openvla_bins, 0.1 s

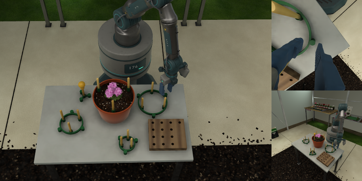R 193 -6 1967, -2 58 81, 85 -42 32, 38. Base. Camera 1657, 2 -58 -82

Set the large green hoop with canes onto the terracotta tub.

128 130 131 128 128 128 108 128 128 128
